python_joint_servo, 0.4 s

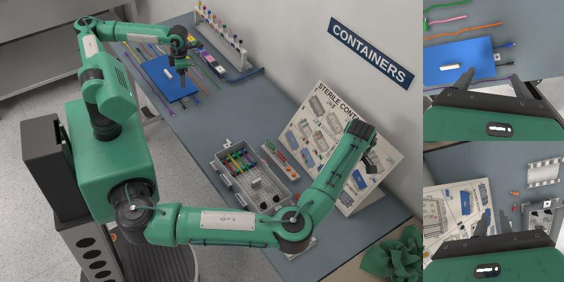R joints 96 29 -89 64 93 -96 -67, 745 -233 186, 0 0 -100, -98 -21 0, 27. L joints 110 93 -106 125 -88 93 24, 398 470 123, 0 -1 -100, -13 -99 1, 86. Torso joints 607. Base. Camera 83 -794 1274, 21 60 -77, 94 -34 0
right.servo_j([1.678, 0.511, -1.549, 1.116, 1.619, -1.672, -1.171])
right.gripper.move(0.027)
left.servo_j([1.915, 1.625, -1.856, 2.179, -1.544, 1.619, 0.423])
left.gripper.move(0.086)
torso.move(0.607)
base.move(0.000, 0.000, 0.000)

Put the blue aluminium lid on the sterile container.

right.servo_j([1.678, 0.510, -1.549, 1.115, 1.619, -1.673, -1.171])
left.servo_j([1.950, 1.765, -1.875, 2.023, -1.601, 1.656, 0.345])
